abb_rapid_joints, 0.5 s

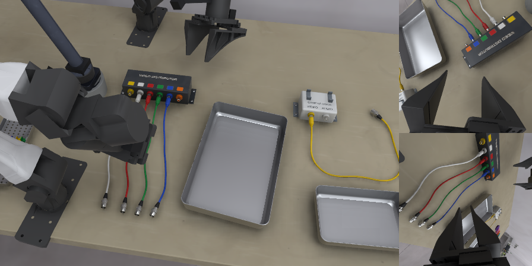R joints 8 -37 136 58 59 25, 201 -177 125, 26 55 -80, 11 80 59, 22. L joints 17 -7 126 48 59 70, 270 105 102, 2 -55 -84, -75 54 -37, 75. Camera 438 -538 693, -14 57 -81, 97 25 1
T_ROB_R: MoveAbsJ [7.8,-37.3,136.3,58.3,59.5,25.0], vmax, fine, tool0;
T_ROB_R: g_MoveTo 21.7;
T_ROB_L: MoveAbsJ [17.2,-6.7,126.2,48.5,58.8,69.7], vmax, fine, tool0;
T_ROB_L: g_MoveTo 75.0;

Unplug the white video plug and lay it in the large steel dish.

T_ROB_R: MoveAbsJ [30.4,-34.1,132.3,53.4,65.1,12.9], vmax, fine, tool0;
